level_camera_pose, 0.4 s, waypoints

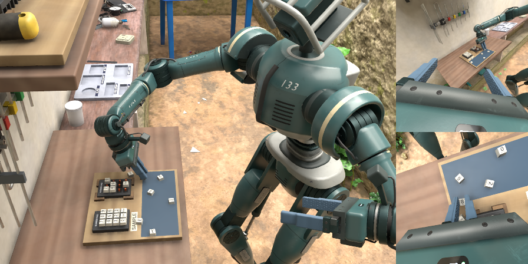R -153 860 932, 44 90 2, 4 0 -100, 14. L 201 543 498, -84 30 46, 55 44 71, 110. Base. Camera 900, 2 60 80, 100 -3 0
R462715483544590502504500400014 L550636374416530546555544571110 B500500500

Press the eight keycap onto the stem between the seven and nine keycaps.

R460708482543590494487500401009
